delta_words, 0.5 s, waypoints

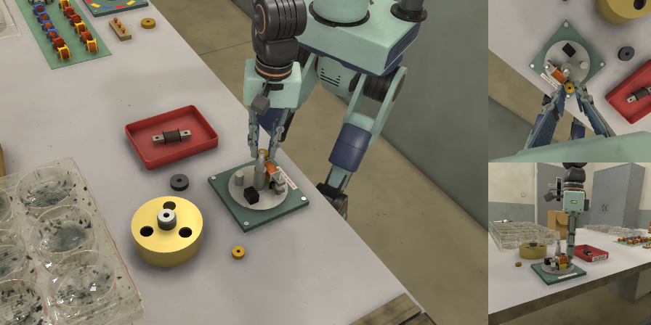R 74 664 705, -1 100 0, -100 -1 1, 21. Base. Camera 755, 4 71 70, 100 -5 0

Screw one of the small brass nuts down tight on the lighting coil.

R left 1 down 3 cw 18 close 9 B500500500
